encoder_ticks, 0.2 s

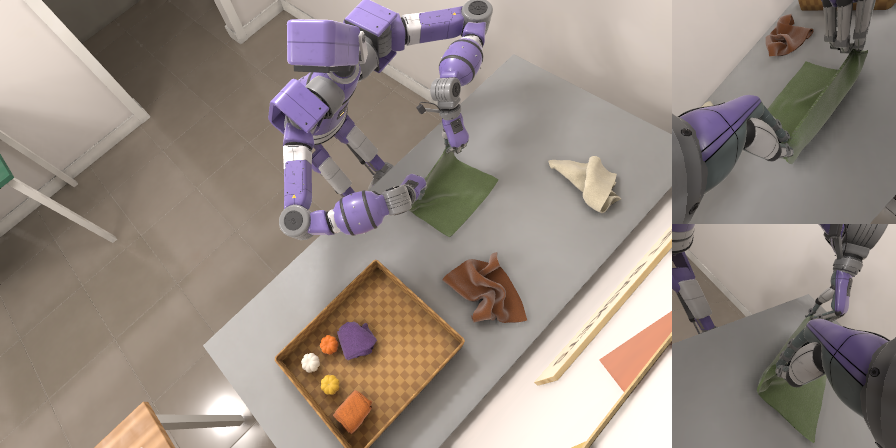R joints 91 56 -63 112 108 -71 -53, 417 -121 107, -2 7 -100, -17 98 7, 0, tips 17 46 121, 21 55 124, 4 55 124, -13 52 122. L joints 114 51 -89 132 63 -76 59, 418 96 110, -18 9 -98, -89 42 20, 0, tips 15 -40 125, 21 -53 126, 4 -49 125, -13 -47 122. Torso joints 386. Base. Camera 818 -632 1311, -40 22 -89, 76 62 -19
3079,2689,1328,3318,3278,1237,1449,0,17,46,121,21,55,124,4,55,124,-13,52,122,3347,2626,1030,3547,2769,1189,2714,0,15,-40,125,21,-53,126,4,-49,125,-13,-47,122,386,0,0,2048

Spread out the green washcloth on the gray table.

3108,2653,1340,3255,3311,1189,1415,1,18,58,116,20,46,121,5,50,122,-13,52,122,3387,2587,1037,3468,2844,1152,2717,0,18,-65,115,20,-36,120,5,-44,122,-13,-47,122,384,0,0,2048
